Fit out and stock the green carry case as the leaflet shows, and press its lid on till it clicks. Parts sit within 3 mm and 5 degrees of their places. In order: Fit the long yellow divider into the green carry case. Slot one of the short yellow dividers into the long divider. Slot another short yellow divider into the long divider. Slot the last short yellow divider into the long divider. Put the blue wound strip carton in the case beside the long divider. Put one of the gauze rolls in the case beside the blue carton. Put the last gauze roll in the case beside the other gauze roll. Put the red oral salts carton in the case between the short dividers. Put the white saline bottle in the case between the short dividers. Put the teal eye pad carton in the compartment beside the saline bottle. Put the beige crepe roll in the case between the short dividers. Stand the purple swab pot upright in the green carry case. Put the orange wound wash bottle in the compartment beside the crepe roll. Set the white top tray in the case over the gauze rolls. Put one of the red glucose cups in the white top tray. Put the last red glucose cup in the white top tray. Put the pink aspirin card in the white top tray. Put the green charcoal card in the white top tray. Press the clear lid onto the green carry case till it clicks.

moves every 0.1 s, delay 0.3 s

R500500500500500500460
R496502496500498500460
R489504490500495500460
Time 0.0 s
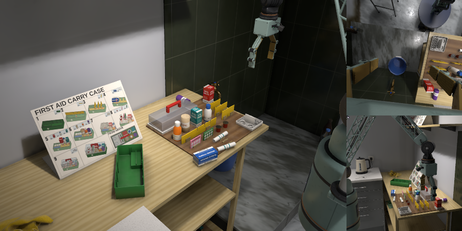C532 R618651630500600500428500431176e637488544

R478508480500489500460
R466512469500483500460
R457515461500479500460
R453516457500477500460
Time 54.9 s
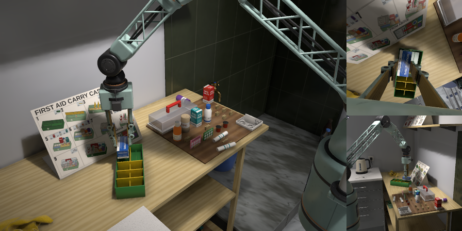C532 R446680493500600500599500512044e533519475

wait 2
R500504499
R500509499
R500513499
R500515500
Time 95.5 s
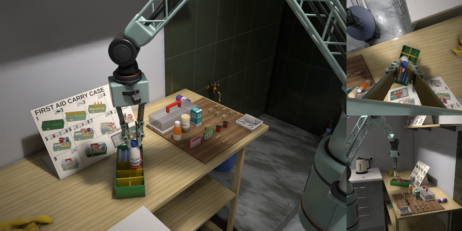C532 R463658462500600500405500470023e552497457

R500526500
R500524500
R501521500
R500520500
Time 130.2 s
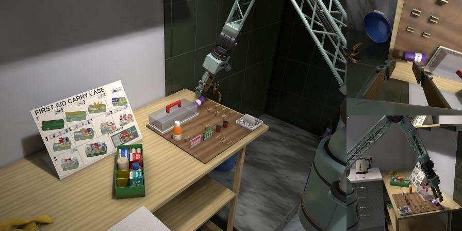C532 R539690627469593522442500419064e596511555

R502499503502483505500
R503500505502478506500
R503500506502475507500
R504500506501470508500
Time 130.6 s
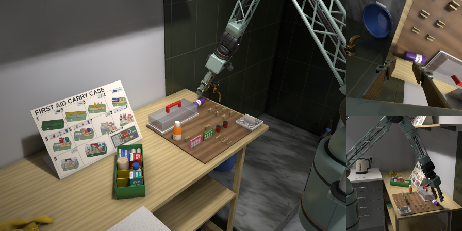C532 R540690628463591519455500411064e599512557

R505499507500465510500
R505500508498462511500
R506500508497462511500
R506501507496463510500
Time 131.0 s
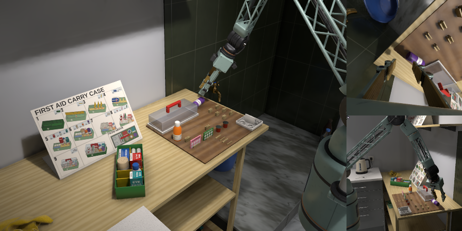C532 R541690630450587504493501400064e607516566

R507502506495464510500
R506503505494466509500
R506505505494470507500
R504509504495477505500
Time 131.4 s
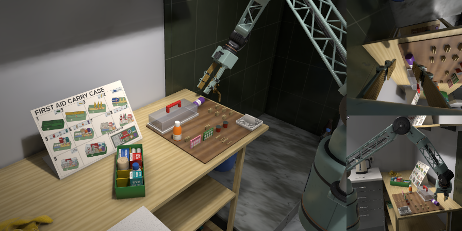C532 R543689633446579472547500412064e614532581

R503512502496484504500
R501513499497491502500
R500512497
R499508497
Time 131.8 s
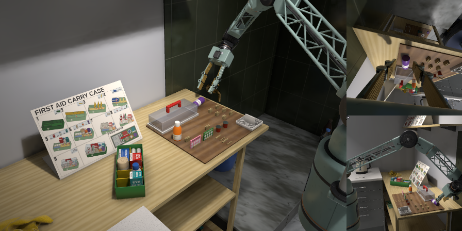C532 R545691636456572447578500437064e611554593

R499504498
R499502499
R499501499500500500500
hold
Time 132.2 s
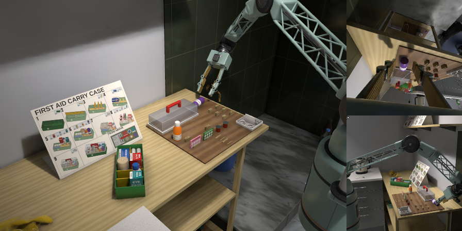C532 R545695635459571443581500441064e609562596

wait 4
R497505495
R493510490
R490515486
R490516485
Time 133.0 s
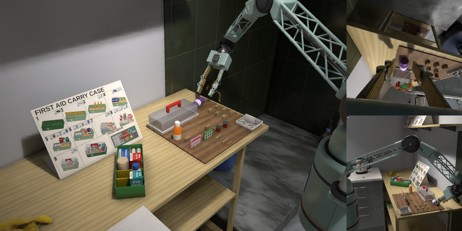C532 R545696634459571443581500441064e609562595

R492515488
R494510492500500500471
R497505496
hold
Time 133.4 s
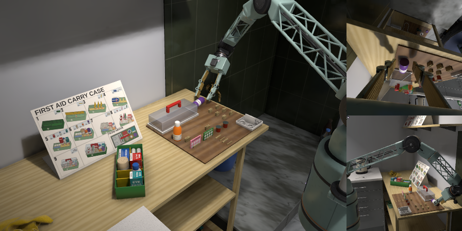C532 R541701629458571443581500441064e606563595

hold
hold
hold
R500498500
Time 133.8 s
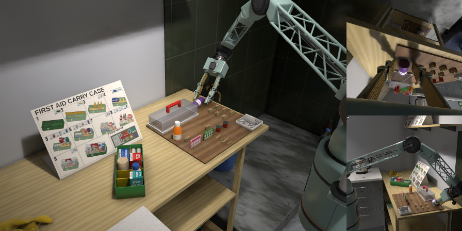C532 R540704627458571443581500441060e605564595

R500491500500500500495
R500481500
R500464500
R500448499
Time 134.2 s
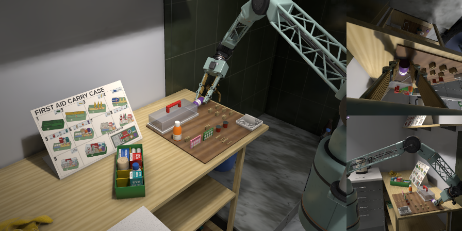C532 R540704627458571443581500441038e605564594

R498440495501500499500
R494441488502500498500
R487452475503501496500
R481466464505503494500
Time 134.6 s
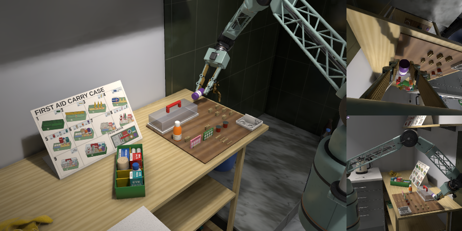C532 R540687627458571444580501440038e606553590

R475480454508504492500
R472489447510504490500
R470494444511505489500
R470496444511505489500
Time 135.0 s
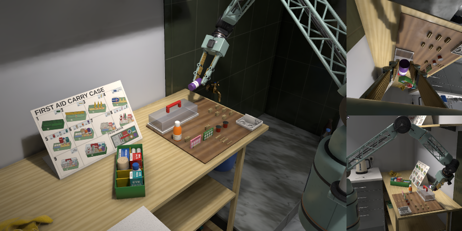C532 R533669615460578451578501437038e605530576

R471495444511505489500
R470495443510505489500
R471495445509505489500
R471496447509505489500
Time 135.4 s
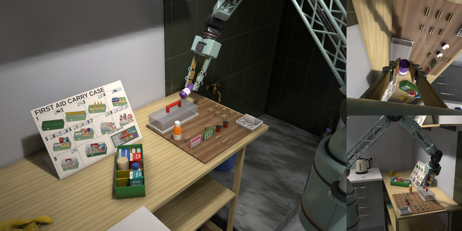C532 R523667594467588466573501431038e595509552

R472496448508505489500
R472496448508505490500
R473496449508505490500
R473496448507505489500
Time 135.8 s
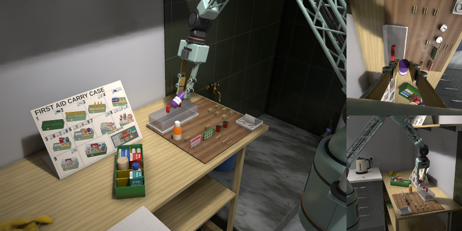C532 R509665567481597484566501425038e584497528

R473497448507505489500
R472498449507505489500
R472497448507505489500
R472498446506505489500
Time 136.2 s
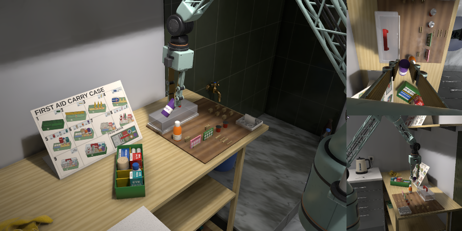C532 R498663545495600497560500420038e573493507

R471497444506506488500
R470497443507506488500
R470498443507506487500
R470497443506506487500
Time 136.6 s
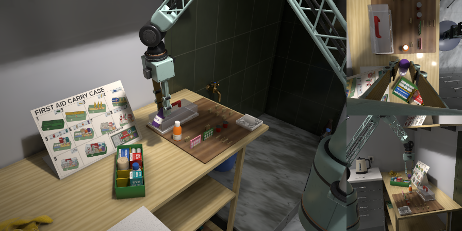C532 R486662522511599508554500416038e560496489

R470498443505506487500
R470498443505506486500
R470498444505506486500
R471499444505506486500
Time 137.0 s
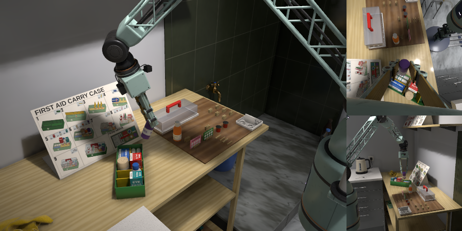C532 R474660498530594517546501411038e543507471

R473499446504506487500
R474500450503506487500
R476500454503505488500
R479503459503505489500
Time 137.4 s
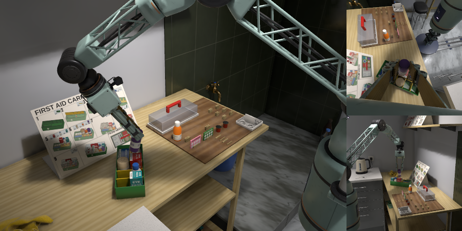C532 R463658476547586521540501408038e525526455

R483504464502504490500
R488508475501503492500
R494510486500503494500
R498510496
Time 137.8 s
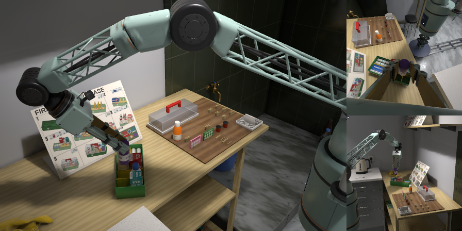C532 R451658454562575523532502405038e511551443

R500508500
R500505501
R500503501
R500502501
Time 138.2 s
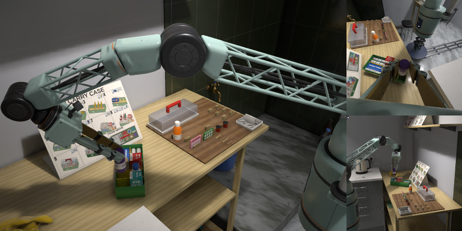C532 R449661448568570522530501405038e505567439

hold
hold
hold
hold
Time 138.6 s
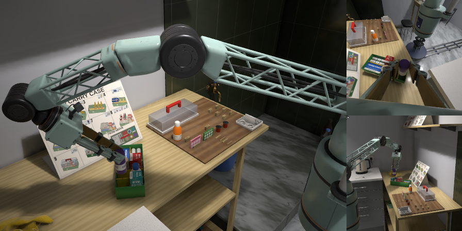C532 R449662448568571521530500404038e504568439

hold
R500507500
R501515500
R501523500
R500527500
R499526500
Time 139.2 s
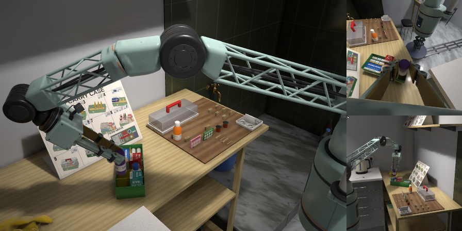C532 R449664448567571521530500404038e504568439

R500522500
R500520500
R500521500
R500524500
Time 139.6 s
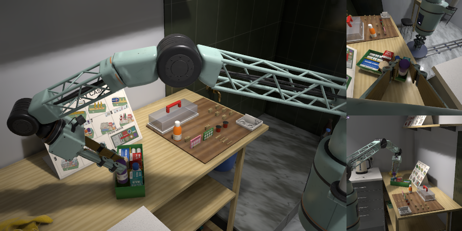C532 R449675448568570521529500404038e502575439

R500525500
R499520500
R499513500
R500506500
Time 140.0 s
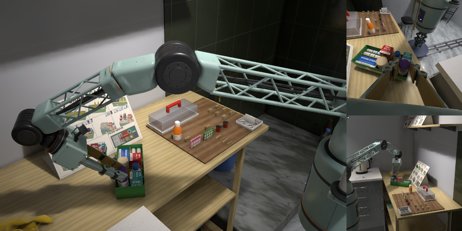C532 R449684448568570521530500404038e501580439

hold
hold
R499500500
R498502500
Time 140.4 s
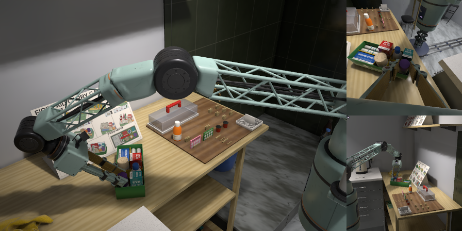C532 R449689448568570521530500404038e500584439

hold
R500501500500500500510
R500500500500499500509
hold
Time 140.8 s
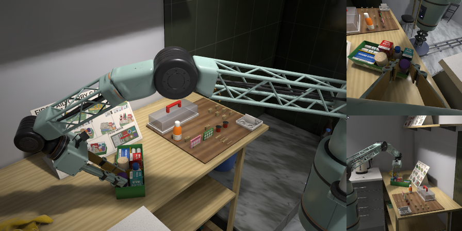C532 R448690448568571521530500404038e500584439

R500500500500500500500
hold
hold
R499499499
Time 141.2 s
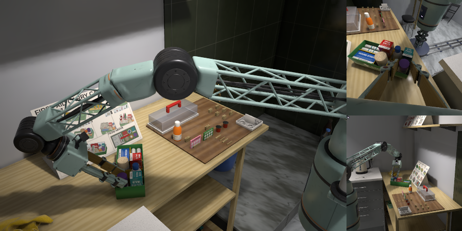C532 R448690448567571522530500405047e500584439

R495494498
R490488497
R488483497
R491480499500499500500
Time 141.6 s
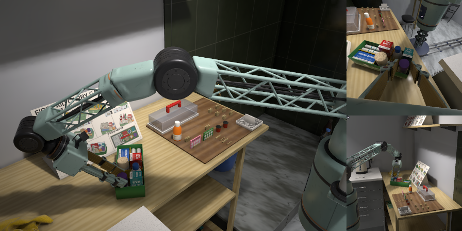C532 R448689448567571521530500405047e500584439

R500479507499496502500
R509480516499493504500
R515482523498491505500
R517488527497488507500
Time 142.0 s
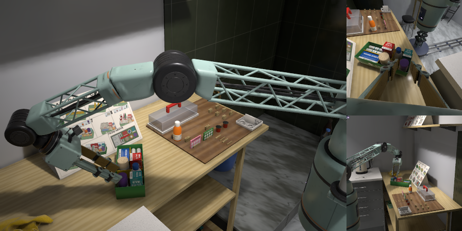C532 R444682447567571522531500405047e499586438

R520492530497486508500
R522493531496486509500
R523495534495485509500
R525495538494483509500
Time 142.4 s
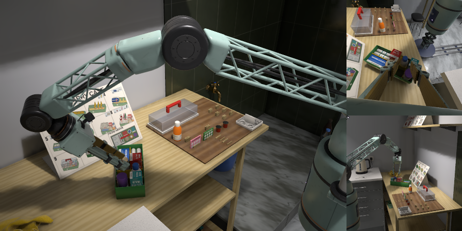C532 R451676458558576529545499411047e506563441

R527495541493482510500
R529496544492481510500
R532495547491480510500
R533495549490479509500
